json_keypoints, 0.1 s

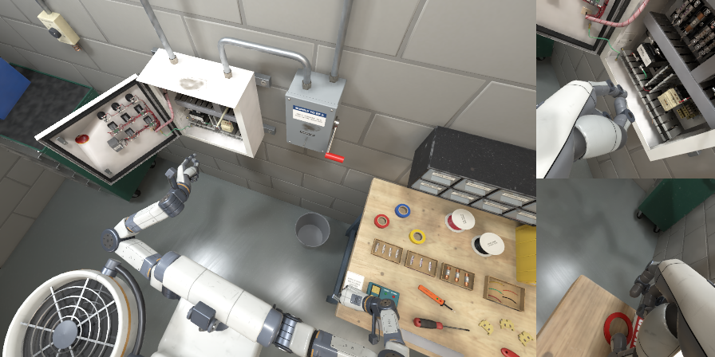R 215 -372 7, 1 -1 -100, 0 100 -1, 30, tips 17 16 107, 16 78 107, 6 44 74, -10 40 66, -21 39 60. L 453 292 352, 79 -40 -45, -31 -91 28, 0, tips 33 -78 95, 29 -110 121, 5 -40 64, -10 -38 59, -22 -37 55. Camera 155 -160 1238, 34 22 -92, 37 -93 -8
{"right": {"points": [213.6, -371.5, 127.1, 215.4, -397.3, 7.3, 215.2, -347.5, 7.0], "thumb": [16.5, 16.0, 107.4], "index": [15.9, 77.9, 107.4], "middle": [5.9, 43.6, 74.4], "ring": [-9.9, 39.9, 65.9], "little": [-21.4, 39.1, 59.7]}, "left": {"points": [357.3, 340.3, 406.8, 449.6, 282.8, 355.1, 455.7, 301.0, 349.6], "thumb": [32.5, -77.7, 94.5], "index": [28.9, -110.0, 121.2], "middle": [5.5, -39.8, 63.9], "ring": [-10.1, -37.8, 59.0], "little": [-21.9, -37.3, 54.7]}}

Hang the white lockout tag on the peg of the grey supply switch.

{"right": {"points": [217.7, -384.8, 122.8, 219.4, -410.5, 3.0, 219.2, -360.7, 2.6], "thumb": [17.0, 15.4, 107.3], "index": [15.7, 77.9, 107.3], "middle": [5.9, 44.2, 74.4], "ring": [-10.7, 39.9, 65.9], "little": [-21.3, 39.1, 60.1]}, "left": {"points": [357.4, 340.1, 406.8, 449.6, 282.6, 355.1, 455.8, 300.8, 349.6], "thumb": [32.6, -77.5, 94.6], "middle": [5.5, -39.8, 63.8], "ring": [-10.0, -37.1, 59.5], "little": [-21.7, -37.7, 54.7]}}
